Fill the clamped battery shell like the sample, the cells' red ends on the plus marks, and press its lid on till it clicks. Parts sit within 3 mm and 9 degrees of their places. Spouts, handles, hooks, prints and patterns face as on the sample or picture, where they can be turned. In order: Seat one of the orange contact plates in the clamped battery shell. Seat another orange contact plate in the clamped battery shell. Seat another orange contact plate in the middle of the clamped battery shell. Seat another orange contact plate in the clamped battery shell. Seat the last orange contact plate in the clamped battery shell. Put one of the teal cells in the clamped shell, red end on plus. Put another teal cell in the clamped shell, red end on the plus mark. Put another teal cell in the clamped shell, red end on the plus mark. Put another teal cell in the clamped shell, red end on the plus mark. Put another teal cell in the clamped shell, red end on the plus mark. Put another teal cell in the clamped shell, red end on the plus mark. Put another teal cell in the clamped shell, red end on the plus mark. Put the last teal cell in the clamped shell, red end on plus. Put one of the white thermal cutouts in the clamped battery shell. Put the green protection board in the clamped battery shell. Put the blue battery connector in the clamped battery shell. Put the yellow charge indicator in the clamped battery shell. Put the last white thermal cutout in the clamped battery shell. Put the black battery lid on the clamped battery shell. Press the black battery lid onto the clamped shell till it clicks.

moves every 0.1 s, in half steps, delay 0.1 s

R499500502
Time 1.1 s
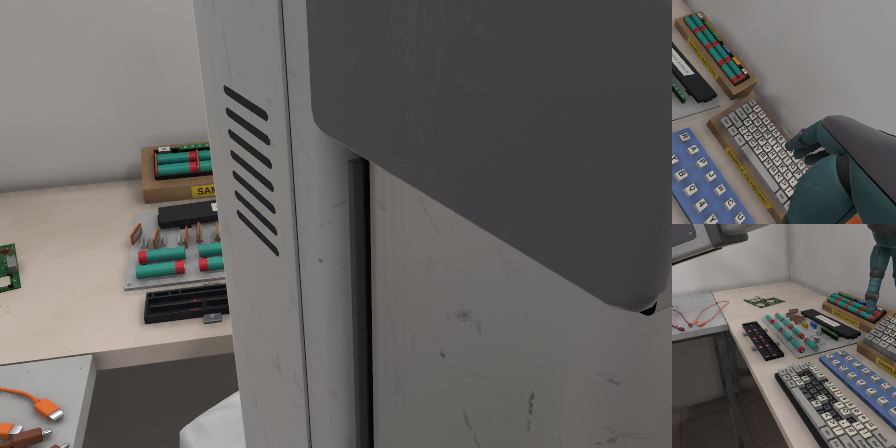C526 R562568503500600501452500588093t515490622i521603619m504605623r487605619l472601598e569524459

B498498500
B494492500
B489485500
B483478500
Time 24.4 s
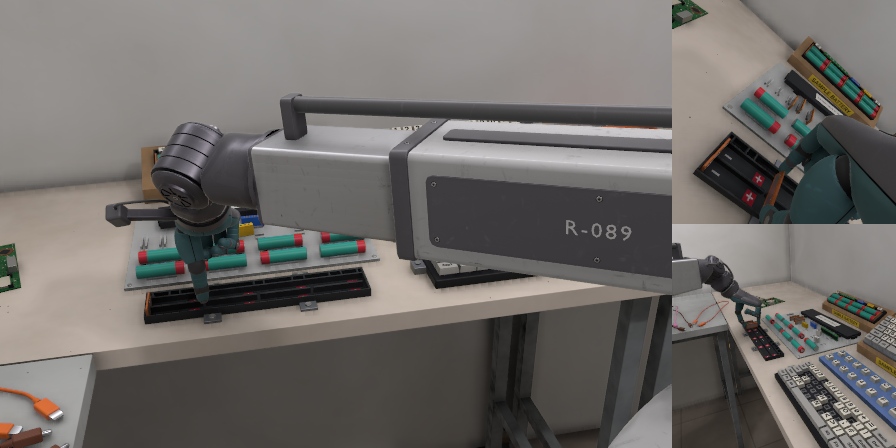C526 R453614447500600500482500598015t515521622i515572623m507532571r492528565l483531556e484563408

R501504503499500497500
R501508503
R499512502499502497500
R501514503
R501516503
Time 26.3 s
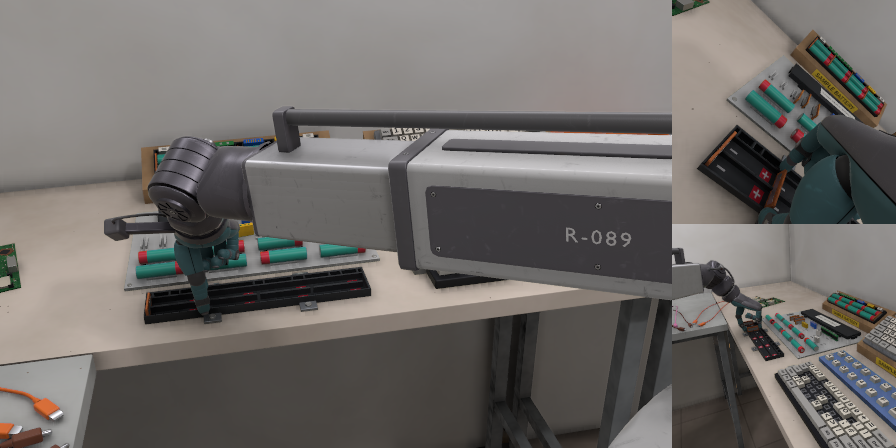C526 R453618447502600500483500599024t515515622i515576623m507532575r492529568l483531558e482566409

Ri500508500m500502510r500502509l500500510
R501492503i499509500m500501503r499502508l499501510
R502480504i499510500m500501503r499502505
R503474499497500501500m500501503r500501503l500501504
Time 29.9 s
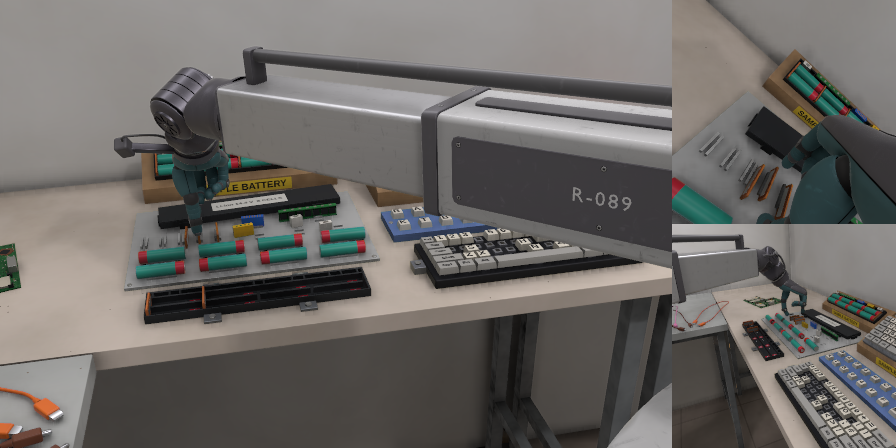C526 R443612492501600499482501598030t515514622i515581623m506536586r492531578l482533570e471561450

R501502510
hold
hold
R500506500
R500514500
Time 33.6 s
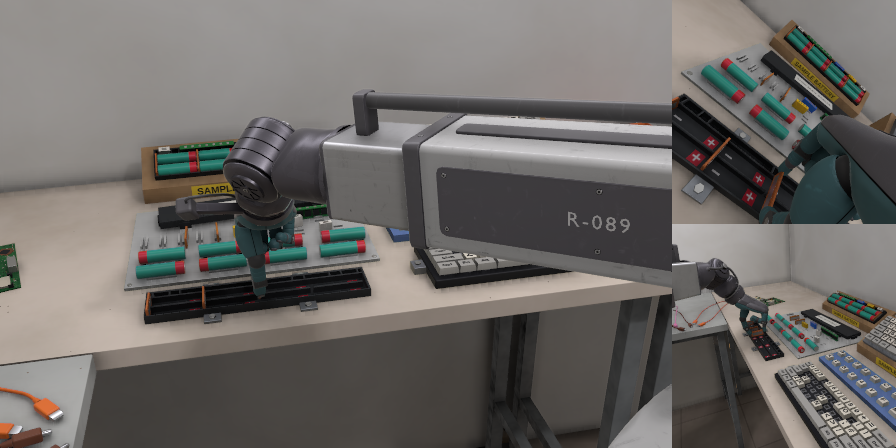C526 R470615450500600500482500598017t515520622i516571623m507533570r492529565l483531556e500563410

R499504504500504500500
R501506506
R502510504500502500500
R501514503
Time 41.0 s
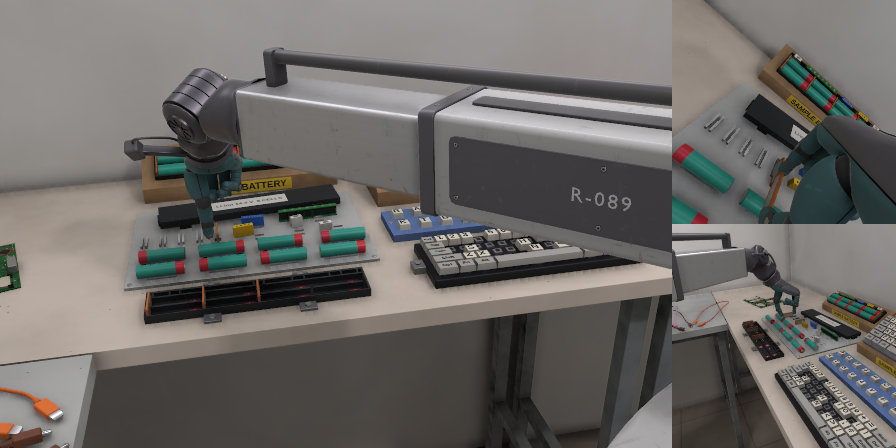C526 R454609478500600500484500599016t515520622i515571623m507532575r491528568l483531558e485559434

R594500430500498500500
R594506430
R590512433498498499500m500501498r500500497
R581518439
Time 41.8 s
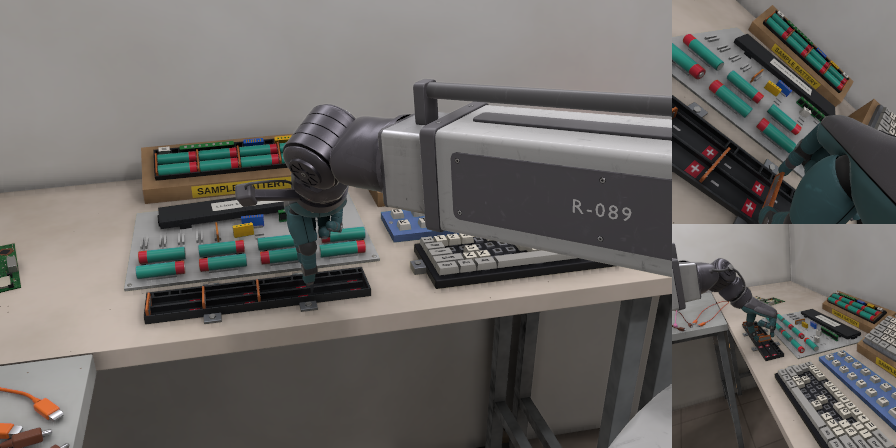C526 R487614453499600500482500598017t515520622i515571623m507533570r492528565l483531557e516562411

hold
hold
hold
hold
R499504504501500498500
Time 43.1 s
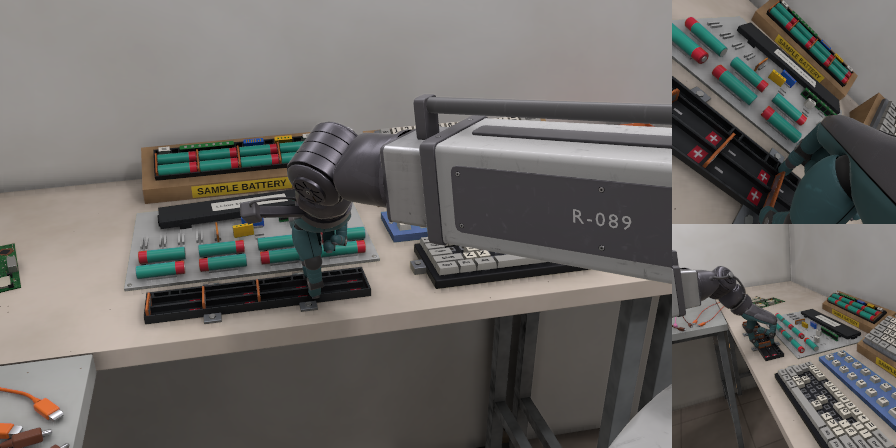C526 R487618454501600500482500598017t515520622i515571623m507533570r492528565l483531557e515565412

hold
Rt501507499i501492499r500500499
Rt501500500i501500500r500500501l499500500
R501502503t500499500i500501500r499500500l500500499
Rr500500499l501500500
Rt500499500i499500500r500500499l501500500
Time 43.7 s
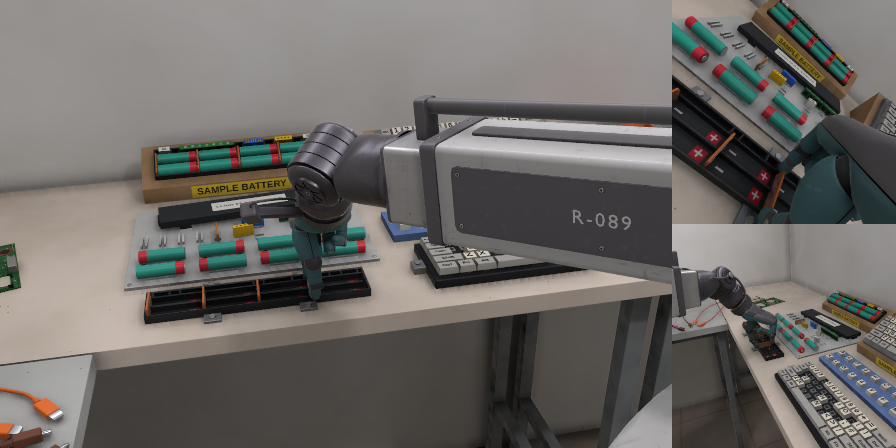C526 R487618454501600500482500598020t515518622i515573623m507533570r492528565l483531556e515565412

Rt500499500i500501500
Rt500495500i500505500m500500501r500500501l500500501
Rt500494500i500508500m500502505r500501506l500499505
Rt500496500i500510500m500501510l499501507
Rt500499500i500511500m500500510l500501510
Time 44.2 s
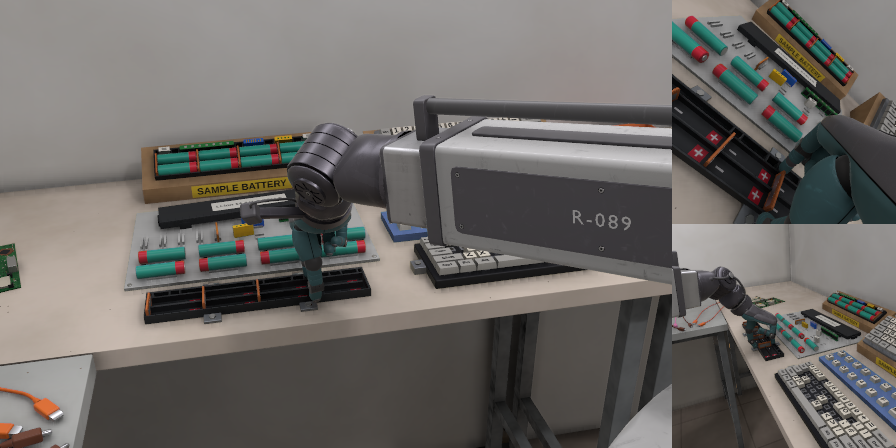C526 R487618453501600500482500598026t515513622i516574623m507534575r492529570l483530560e515565412

R501500503i499512499m500502509r500501503l500501508
Ri499513499r500501503l500501505
Ri499514499m499503504r500501503l500502504
Ri499514499m499501503r500501503l500501502
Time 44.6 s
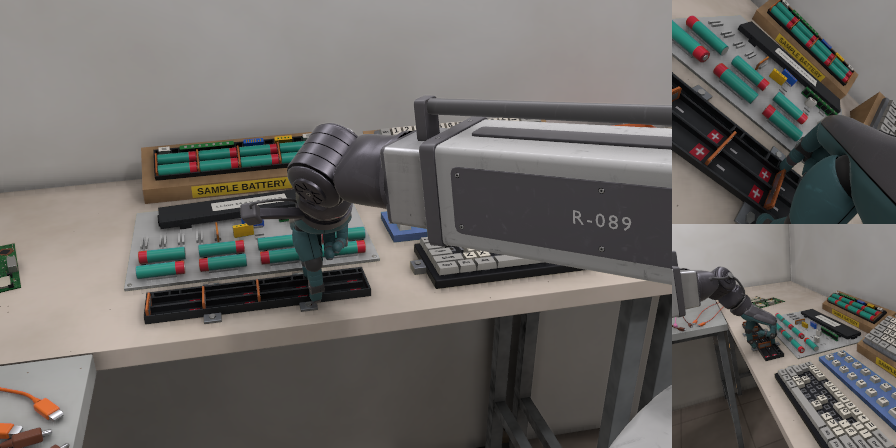C526 R487618453501600500482500598027t515514622i515576623m506536585r492531576l482532568e515565412

R501494506i499515499r499501503l500501502
R500482507i499516498m500500502l500500502
R500474500498502499500i499514499
R502476489493502500500i500496500
R505484477487500498500i500491501l501500501
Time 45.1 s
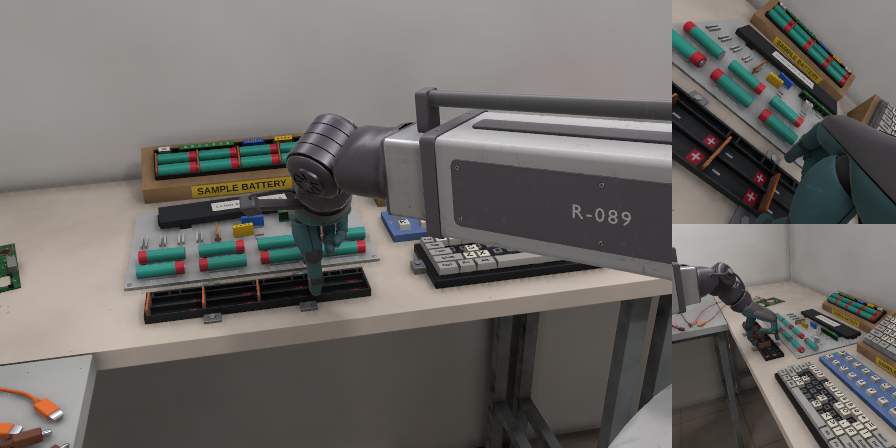C526 R487614453501600499483501599035t515514622i515591622m506536586r491531578l482532570e515561412

R508492467481500497500i500491501
R507496468481500497500
R503502481487500498500
R503508492i500499500
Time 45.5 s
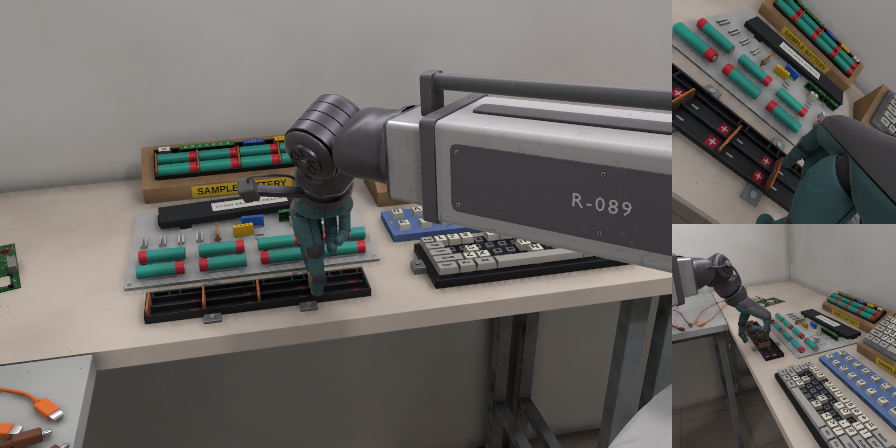C526 R489613446503599487483513598030t515513622i515582623m506536587r491531578l482532570e515558411

R501510498
R502512501498500499500
R501512503
R501514503
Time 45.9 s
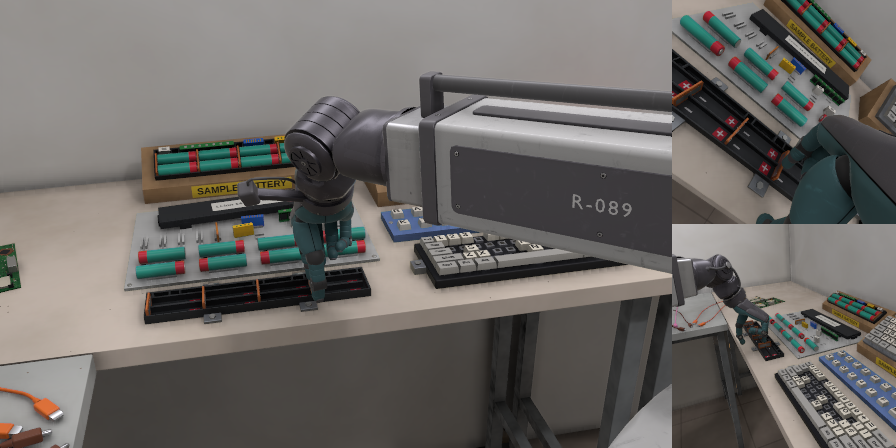C526 R489615445504599486483515597030t515514622i515581623m506536587r491531578l482532570e515560411

R502516501
R502518501
hold
Ri501502500
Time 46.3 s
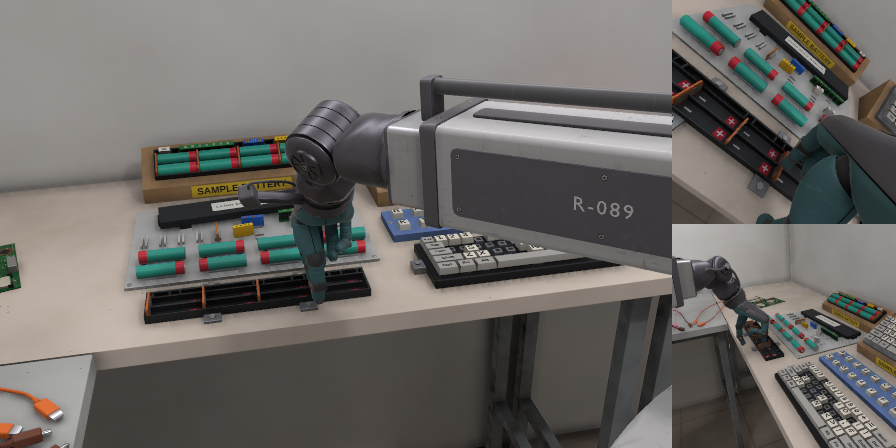C526 R489615445503599488483513598029t515514622i515580623m506536587r491531578l482532570e515560411

hold
hold
R500504500i501503500
R500492500
R501484503
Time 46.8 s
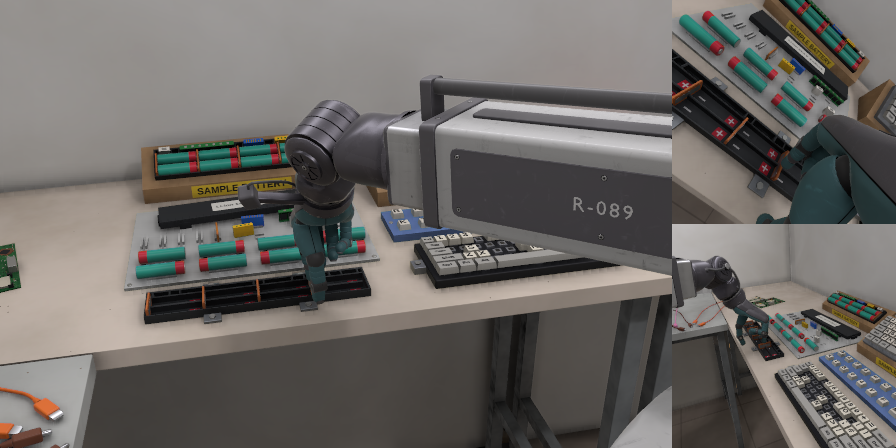C526 R489614445504599486483514598030t515514622i516582623m506536587r491531578l482532570e515559411

R501480503
R494482508i499499500
R484486521502500497500
R467492543506498492500
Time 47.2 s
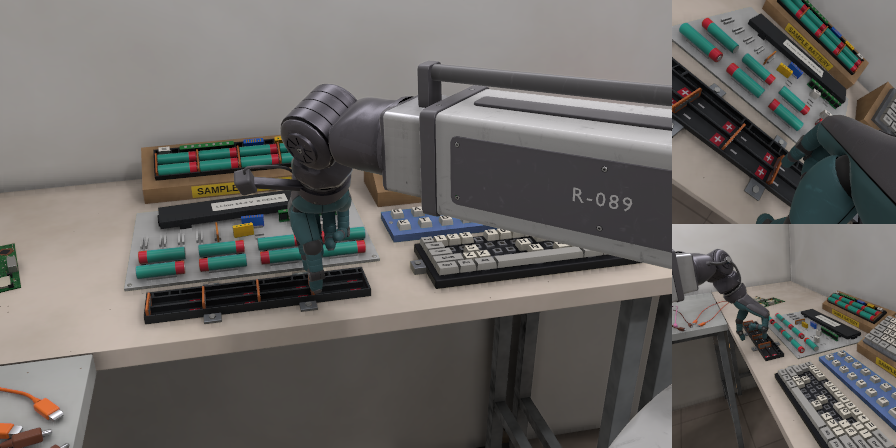C526 R487610447505599486483515597030t515514622i515582623m506536587r491531578l482532570e513556413

R449496562508496488500
R434498581510496485500
R426500590512496482500
R422502592513496480500
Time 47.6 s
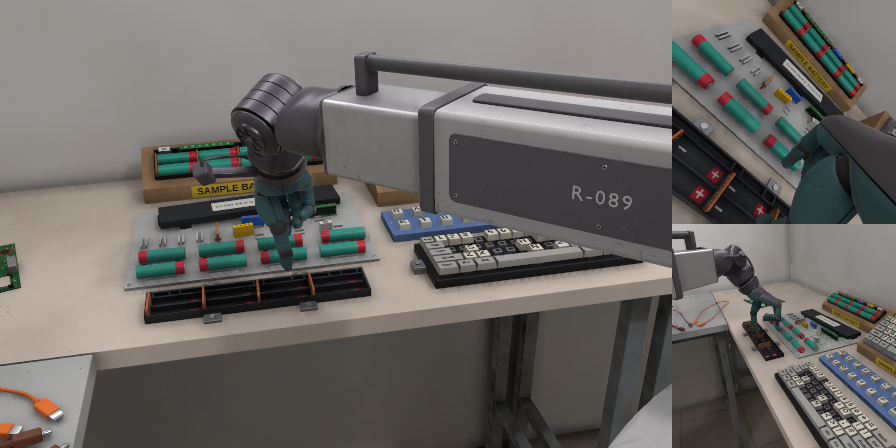C526 R474610463516598493482510598030t515514622i515582623m506536587r491531578l482532570e495557425

R421502594513496480500
R423504595514496483500
R425508592514496483500
R435510579513496484500
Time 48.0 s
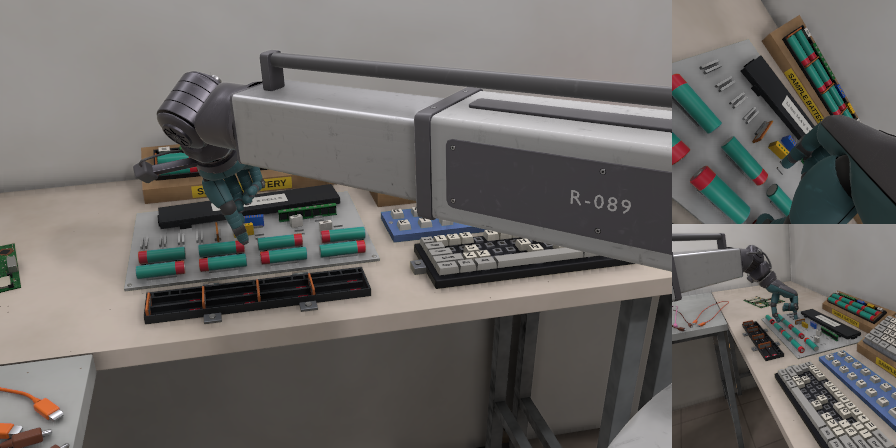C526 R456611485532595504480503598030t515514622i515582623m506536587r491531578l482532570e472560440

R448512564511498488500
R468512541507498493500
R484508521
R494504508
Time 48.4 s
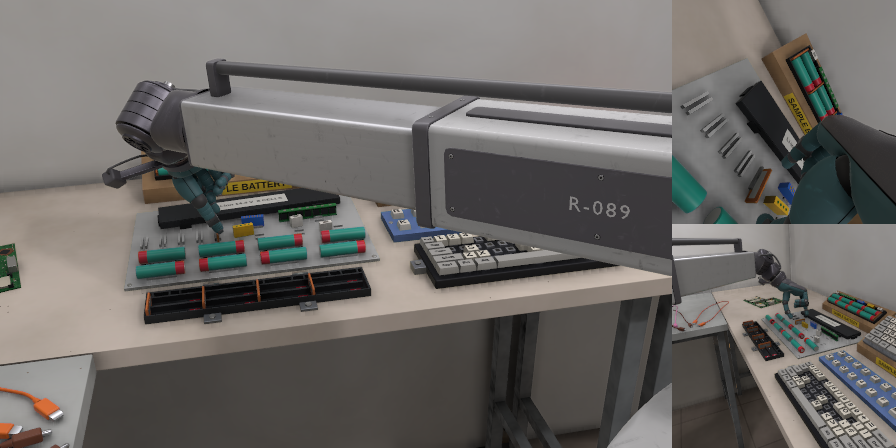C526 R449613492537593508479500598030t515514622i515582623m506536587r491531578l482532570e461564448

hold
hold
hold
R502504501
R502512501
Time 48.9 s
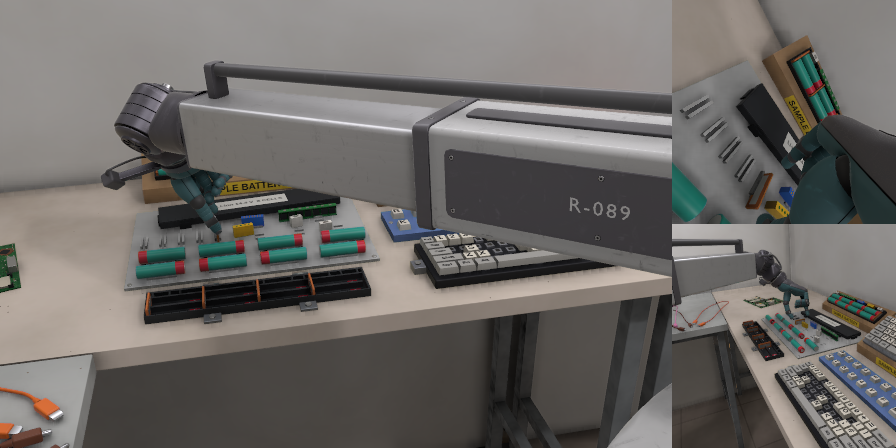C526 R449613492536593508479500598030t515514622i515582623m506536587r491531578l482532570e461564448

R502516501
R502518501
R502516501
R502510501
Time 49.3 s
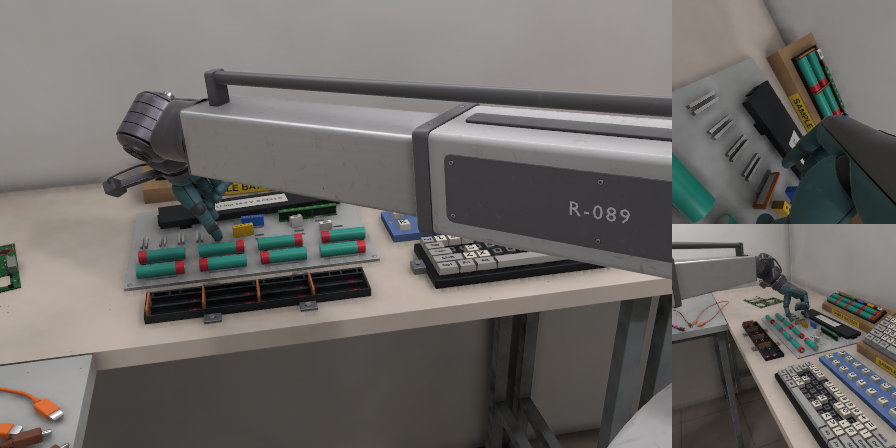C526 R449617492536593508479500598030t515514622i515582623m506536587r491531578l482532570e461567448

R502504501
R502502501
Rt500503500i500495500
Rt500506500i500493500
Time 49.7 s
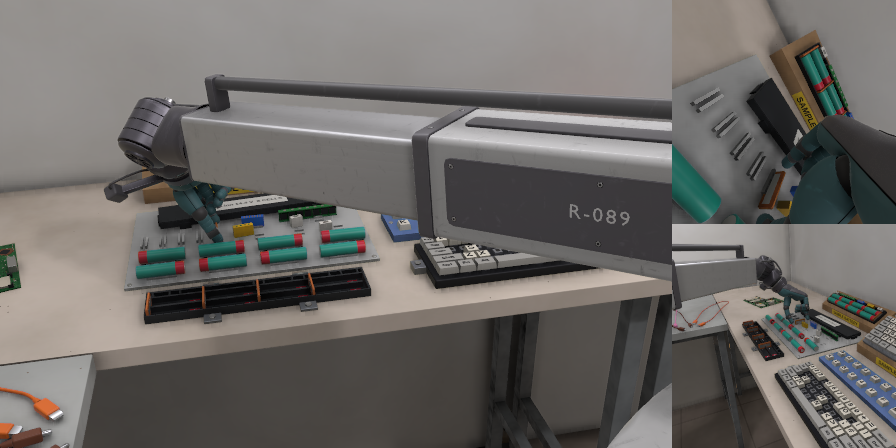C526 R449617492536593508479500598029t515514622i515581623m506536587r491531578l482532570e461568448

Rt500509500
Rt500509500i500495500
Ri500496500
Rt500495500i500498500
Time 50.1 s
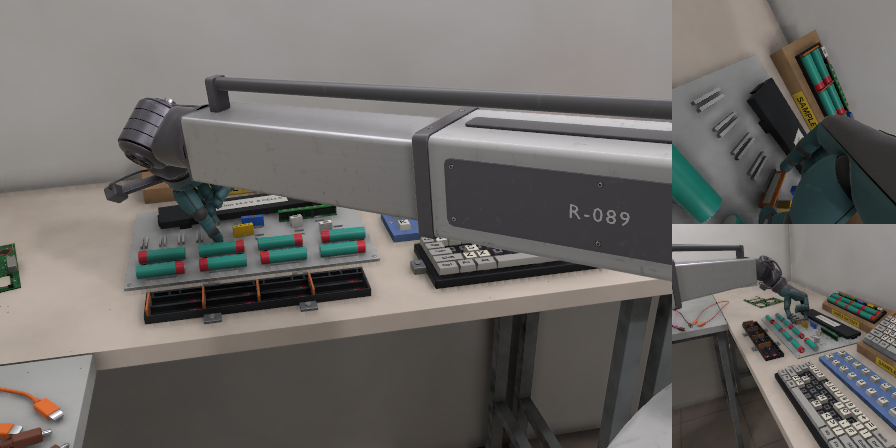C526 R449617492536593508479500598019t515522622i515575623m506536587r491531578l482532570e461568448

Rt501500499i501492499m500499498r500499498l501500499
Rt501507497i501487498m500498496r501499496l501499496
R502490501t501512497i501486498m500498496l502499496
R502476501t501515497i501486498m500498496r500499496l502499496
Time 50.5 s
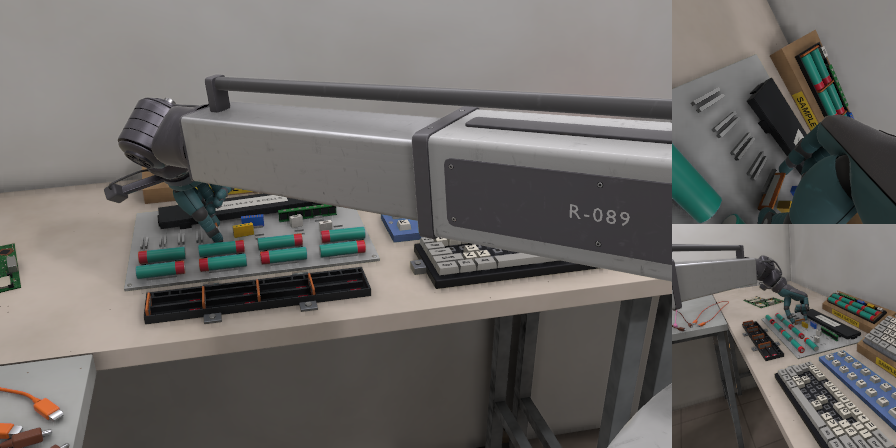C526 R449617492536593508479500598019t515519621i515571622m506535584r492531576l482531568e461567448

R506466499m500498496r500499496l502500496
R513466494m500499496r500499496l501499496
R528474483m500499496r500499496l501499496
R550484468m500499496r500499496l500499496
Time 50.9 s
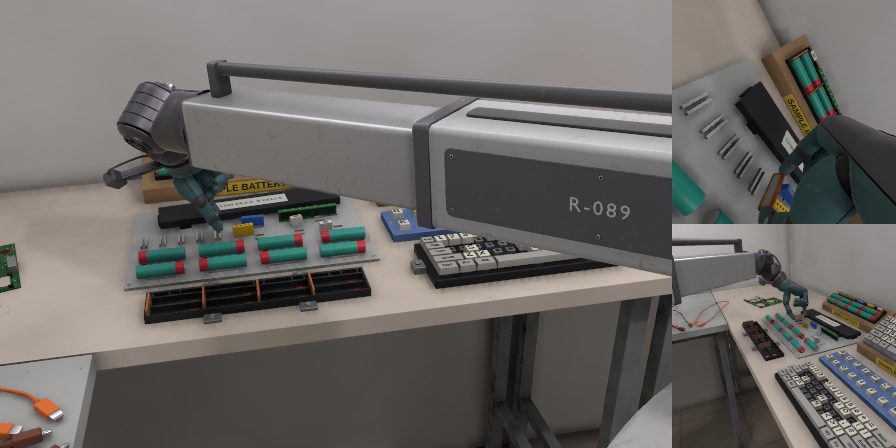C526 R452610490536593508479500598017t515520622i515571623m506533579r492529572l484530562e464562446

R570492455501502498500m500499496r500499496
R580496448m500499496r500499496
R585498444t500514497m501499496r500499496l500501499
R588500443498502499500
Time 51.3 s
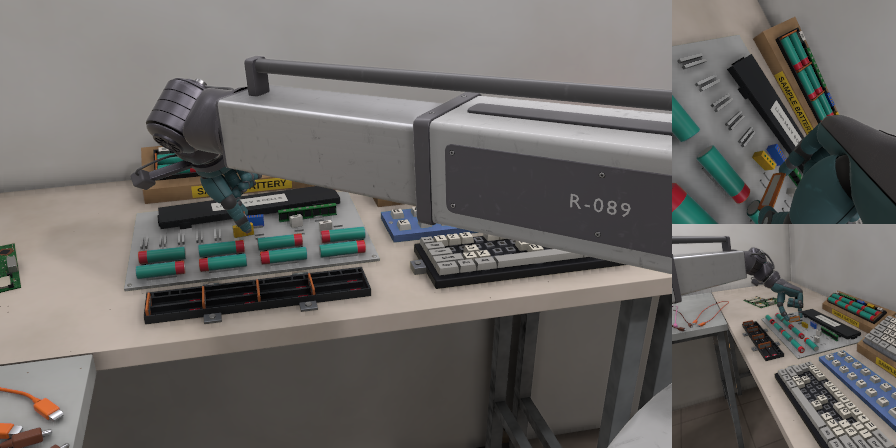C526 R469609480536593509480499598016t515520622i515571623m507532574r492528568l483530559e480561434

R588500443i502486498m500500497r500500497l501501499
R587500445
R587502445
R585508444498502499500m500501498r500501498
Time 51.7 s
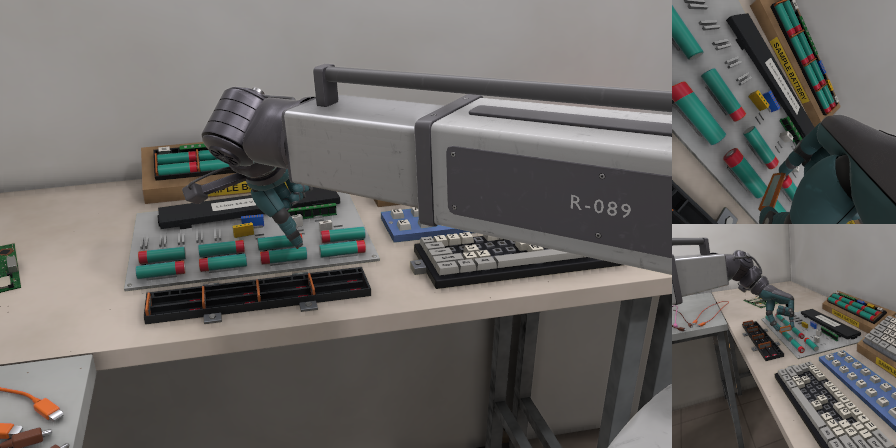C526 R485609469537593508480499598016t514520622i515571623m507532571r492528566l484531557e498561422

R580514448
R570520455500502500500
R553520468
R532516481
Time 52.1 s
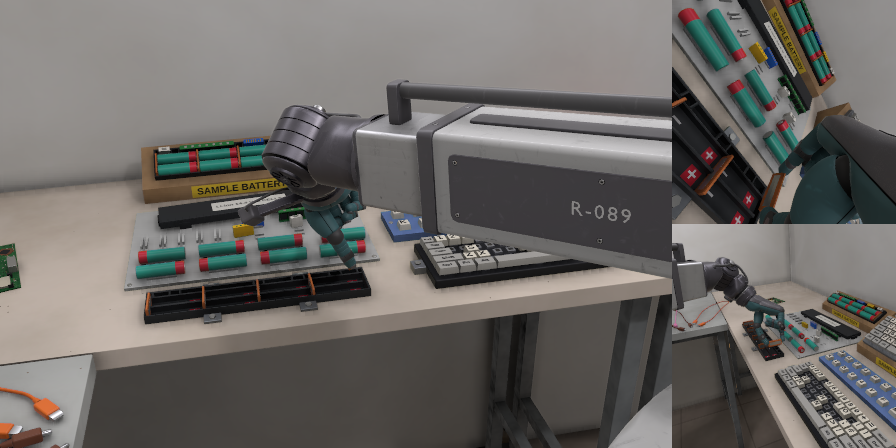C526 R502613457536593508481499598017t514520622i515571623m507533570r492529565l484531557e513564412

R514510493
hold
hold
hold
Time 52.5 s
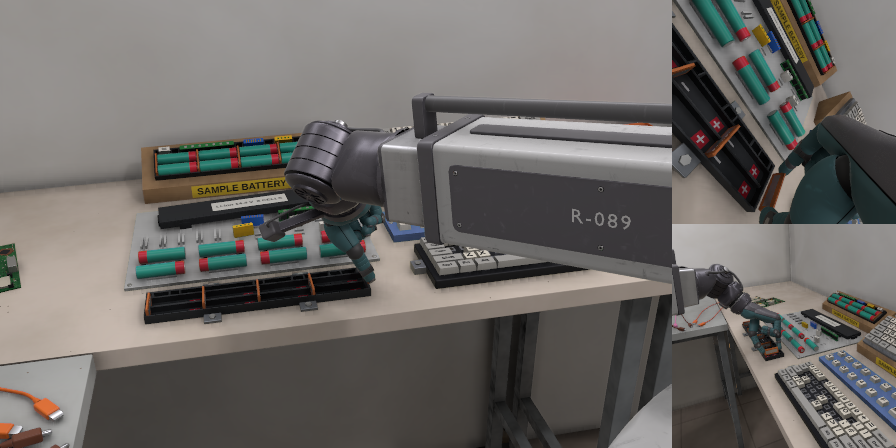C526 R504615456537593508481499598017t514520622i515571623m507533570r492529565l484531557e514564411

hold
R501504503501502503500
R499508504501502506500
R501512506501500506500
R501514503
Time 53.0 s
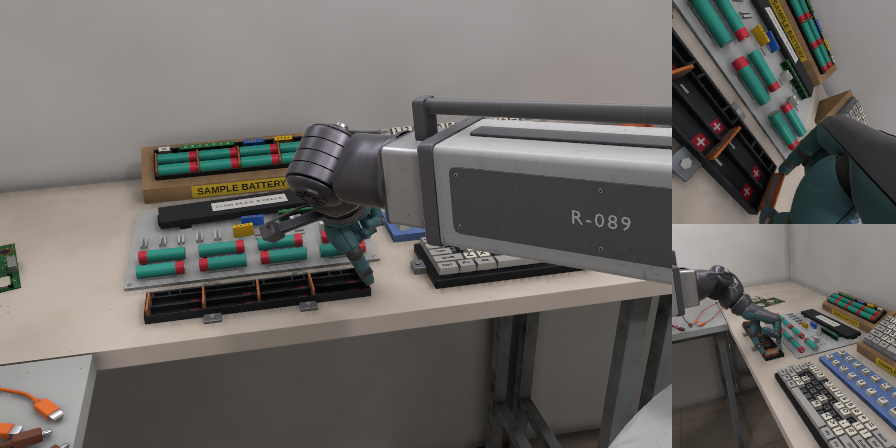C526 R504617457534594508482498598017t514520622i515571623m507533570r492529565l484531557e515566411

R502514501
R501512503
Rt503513497i502485497r499500497
hold
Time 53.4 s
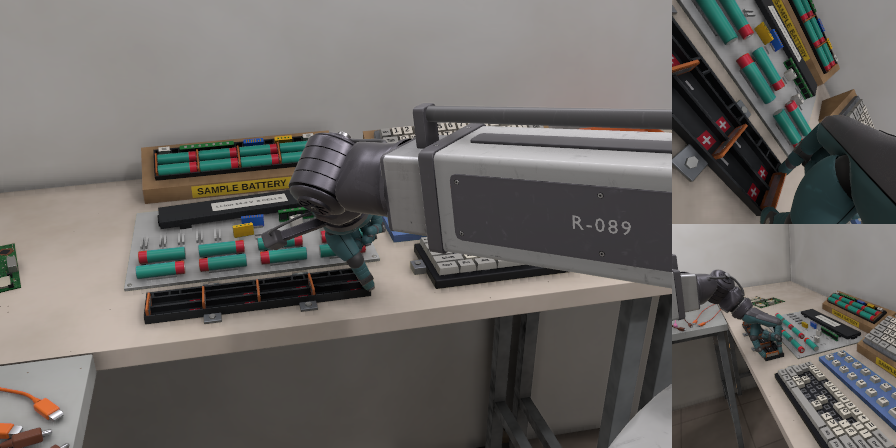C526 R504618457534594508482498598017t514520621i515571623m507533570r492529565l484531557e515567411

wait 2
Rt502511498i501489498r500500499
Rt500504500i500496500l500500501
Rt500499500i500501500r500501500l500500501
Rr499500500l501500500
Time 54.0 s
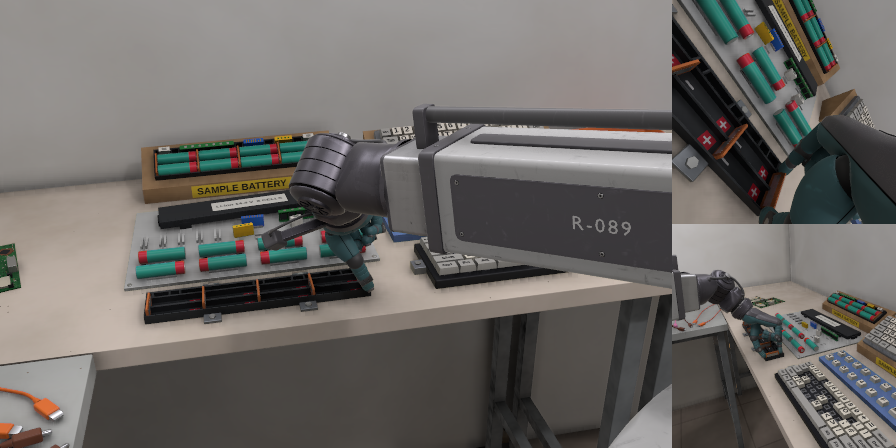C526 R504618457534594508482498598018t514519622i515572623m507533570r492528565l483531557e515567411

Rt500499500i500501500r500500499l501500500
Rt500499500r500500499
Rt500497500i500503500
Rt500494500i500508500m500500504r500500503l500500503
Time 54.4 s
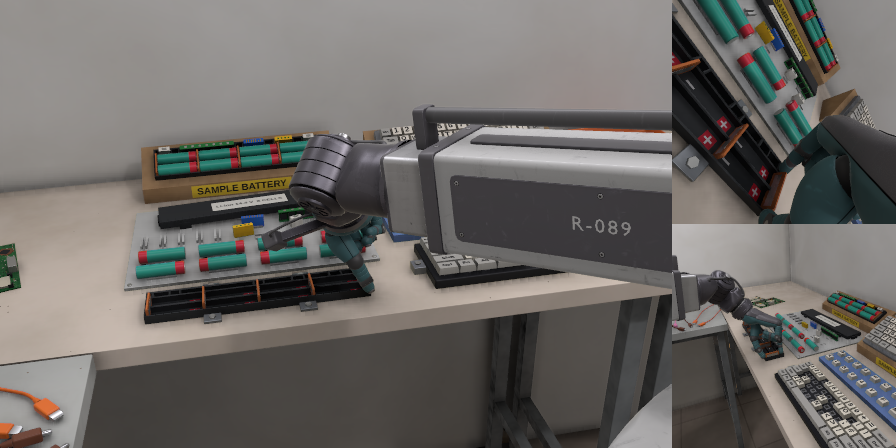C526 R504618457534594508482498598021t514517622i515574623m507533570r492529565l483531556e515568411

Rt501496500i500510500m500501505r499501507l499500508
Ri500511500m500502511r499501505l499500507
Ri500512499m500501506r500500503l499501509
Ri499513499m499500508r500501503
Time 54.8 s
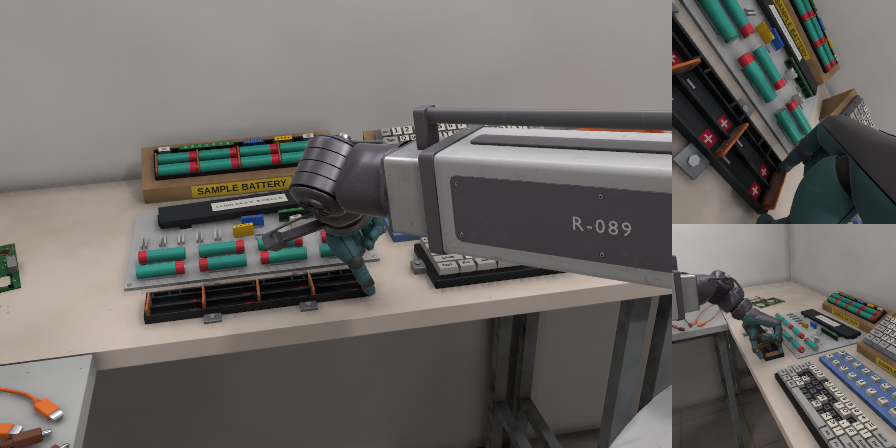C526 R504618456534594508482498598026t515514622i516575623m507534579r492529572l482531565e515567411

Ri499514499m499501506r500501503l500501506
Ri499515499r500501503
R499498504i499516499m500501503r500501503l501501502
R499488504i499517498m500501502r500501503l501501502
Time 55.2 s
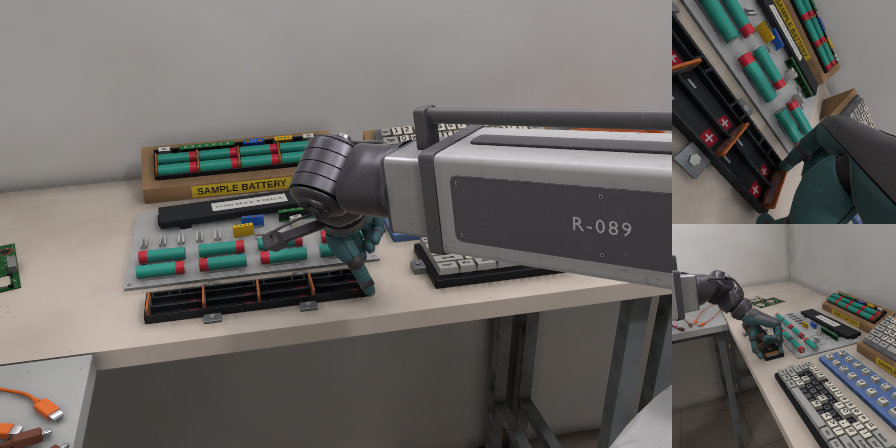C526 R504618456534594508482498598027t515514622i516576623m506535585r492531576l482531569e515567411

R499478504499500502500i499518498m500501502
R503478495493502500500i500499500m500502502
R504480483487502498500i500491501
R506486473481500497500i500490501
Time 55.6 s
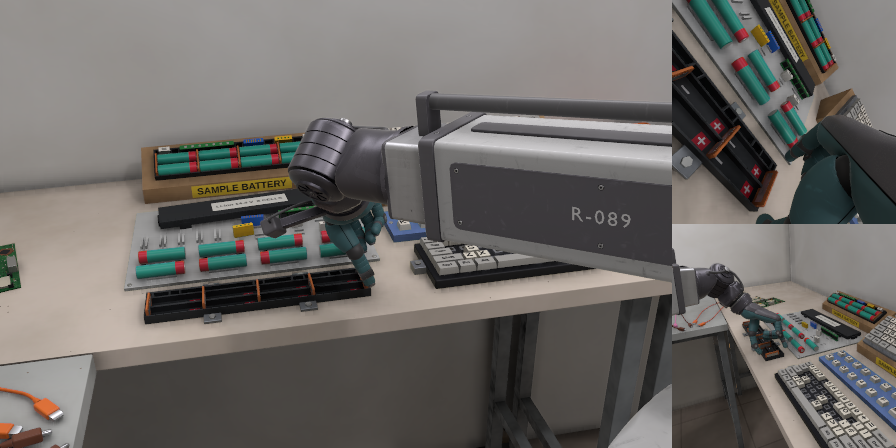C526 R504613454534594502483504598033t515513622i515585623m506536587r492531578l482532570e515563411

R508492467478500497500
R508500474482500498500
R504504486489500498500
R502508497
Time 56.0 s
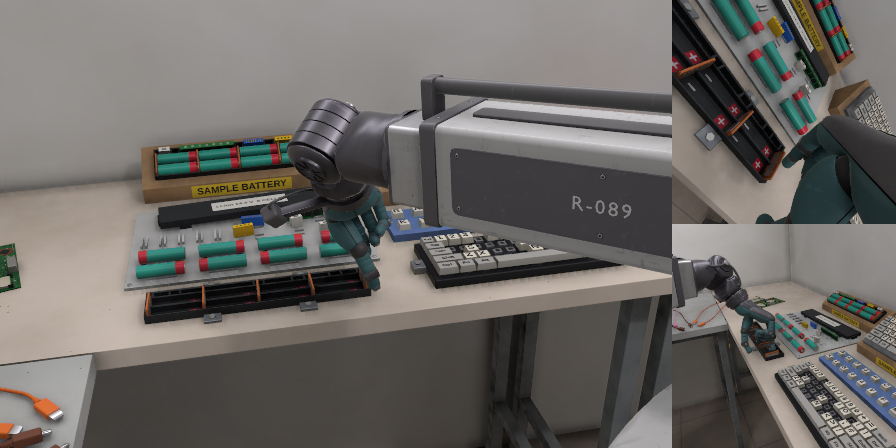C526 R506613448536593492483515597031t515513622i515582623m506537587r492531578l482532570e515560411

R500512500
R501512503
R501514503
R502516501
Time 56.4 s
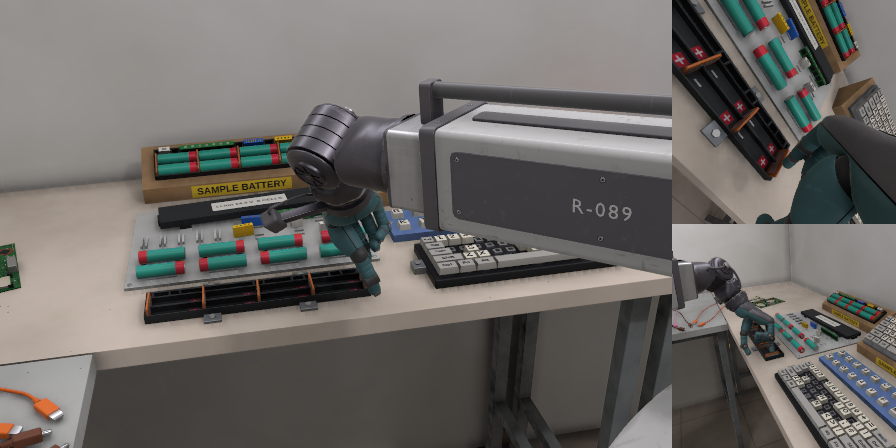C526 R505615448536593493483514597031t515513622i513581622m506537587r492531578l482532570e515561411

R502516501i502500500
R502518501i503500501
hold
hold
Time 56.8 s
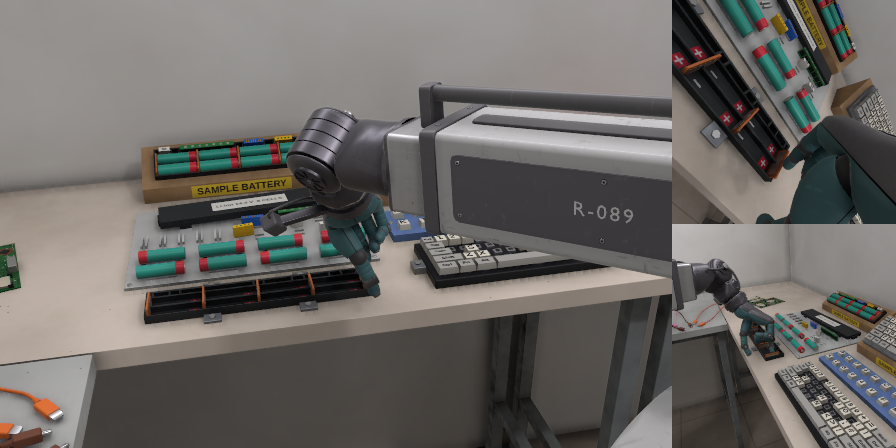C526 R505615448536593494483513598030t515514622i513581623m506537587r492531578l482532570e515562410

Ri504500500
R502514501i504501500
R502504501
R502492501i505501501
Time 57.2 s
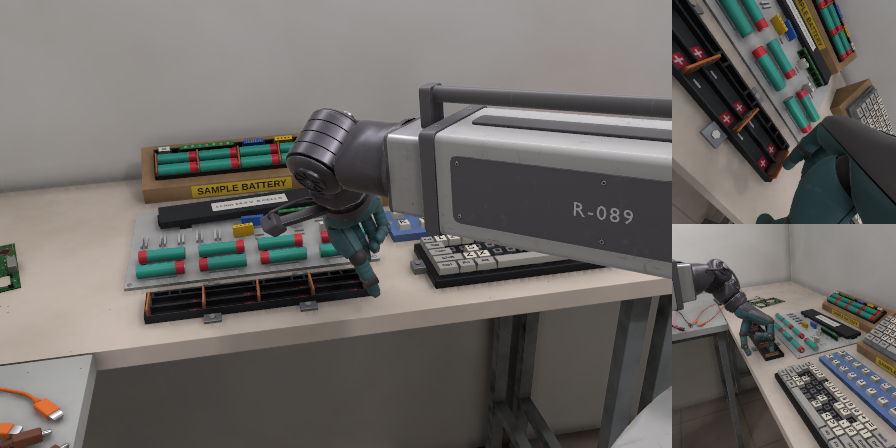C526 R505615448536593493483513598030t515514622i515581623m506537587r492531578l482532570e515562410

R502484501
R502480501i500500501
R502482501i498500499
R501486503
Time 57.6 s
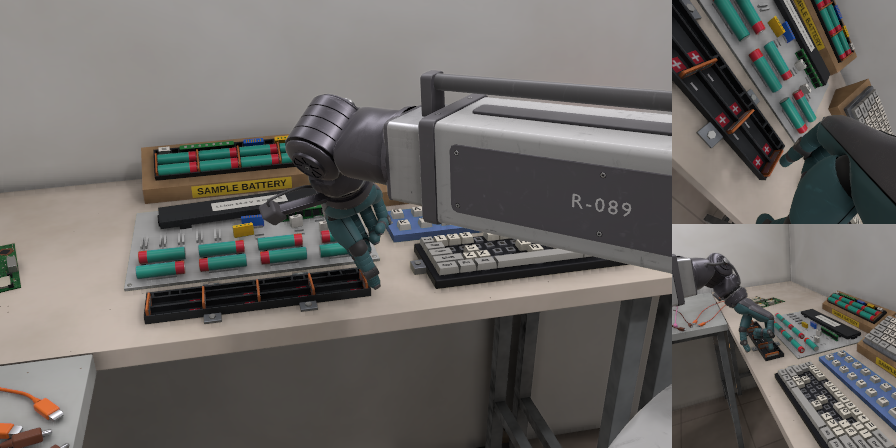C526 R505611448536593492483515597031t515513622i517582623m506537587r492531578l482532570e515558411

R501492503i498500499
Ri499500500
hold
hold
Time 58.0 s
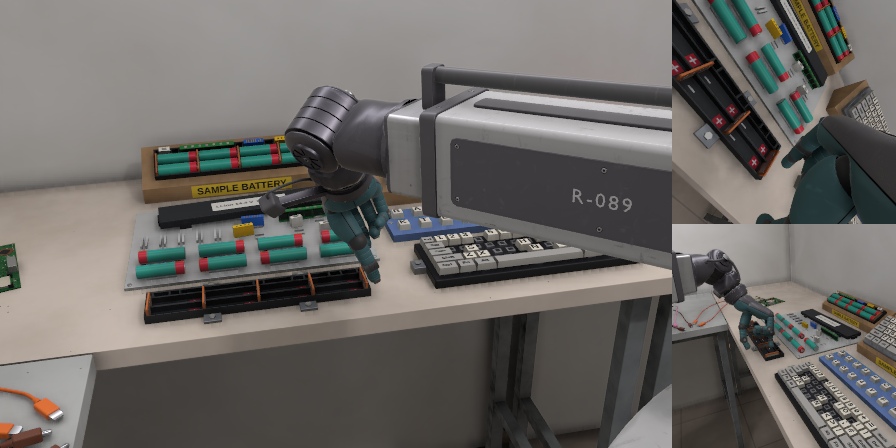C526 R505610448536593492483515597031t515513622i515582623m506537587r492531578l482532570e515557411

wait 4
R501500503i500501500
Rt500495501i502506499m499505508
Rt500486501i503514498m498525528
Rt500480501i506518497m498547535
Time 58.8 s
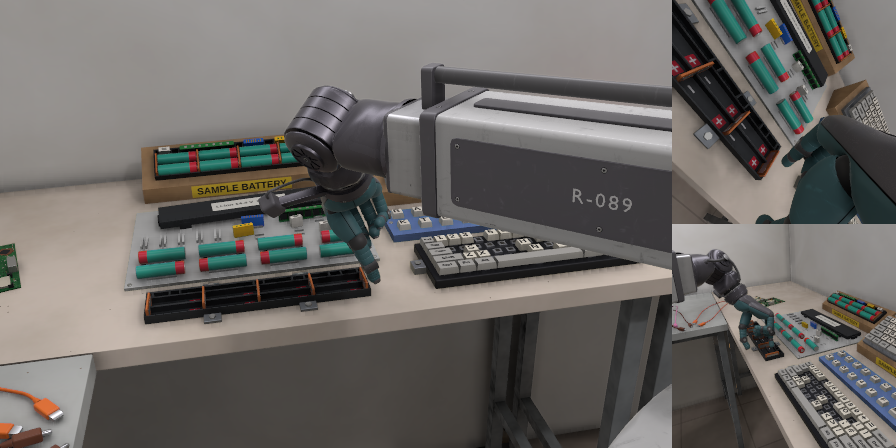C526 R505610448536593492483515597042t515509623i517588622m505543598r492531578l482532570e515557411

Rt500482500i506516497m501555526
Rt500489499i505509498m502545510
Rt500495499m502527501
Rm501512499
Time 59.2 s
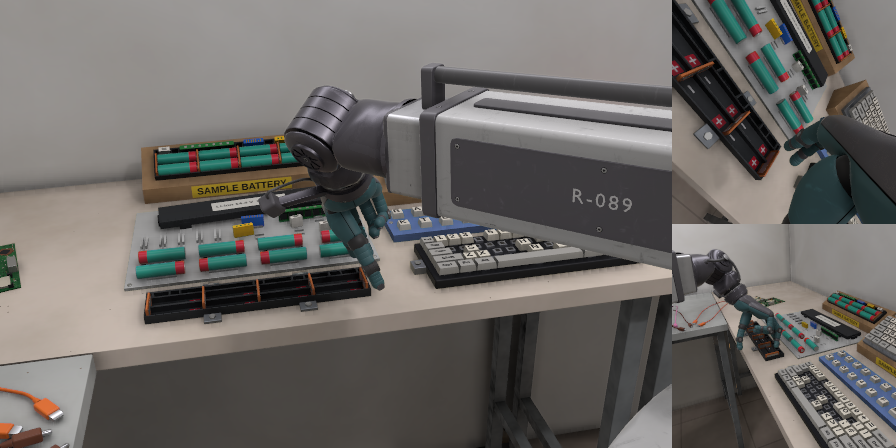C526 R505610448536593492483515597093t515491622i523603619m506601624r492531578l482532570e515557411

hold
R499500504t500503500i500497501m500497499
R495498504t500507500i500494502m500492500
R483496508501500503500t500510500i500491503m500489500
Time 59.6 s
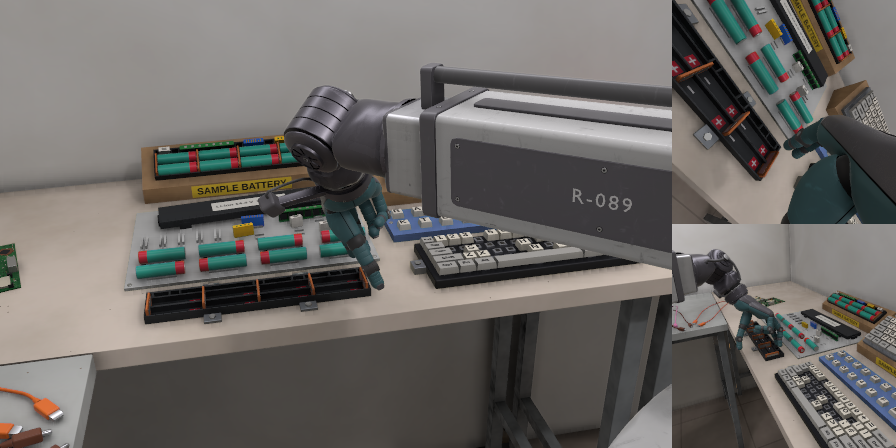C526 R505610448536593492483515597093t515493622i523601620m506601623r492531578l482532570e515557411

R466496511501500506500t500511500i500490503m500489500
R448498516502502508500t500511500i500489502m500489500
R435500519502502511500t500511500i500489501m500489500
R429500520502500511500t500510500i500489501m500489500
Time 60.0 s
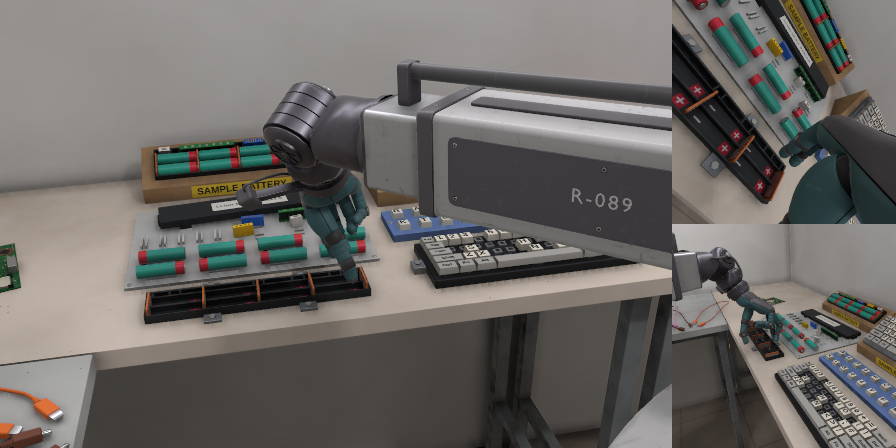C526 R494609451531595493483513598066t515506622i523587623m506587623r492531578l482532570e507557414

R426500521504500512500t500508500i500489500m500489500
R426500521504502512500t500506500i500489500m500489500
R426500521504502512500t500505500m500489500
R428500522503500514500t500506500i500495500m500495500
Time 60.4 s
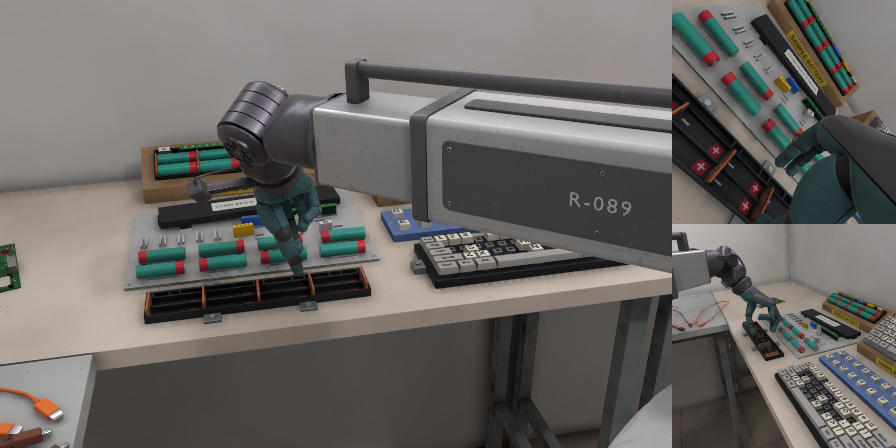C526 R478609455523597495483509598043t515515622i523574623m506574623r492531578l482532570e495557417

R426500521503500514500t500507500i500495500m500496500
R426500521503500514500t500508500
R426500521504500512500t500498499m500497499
R428500522502500511500t500505498i500495499m500496499r500499498l500500499
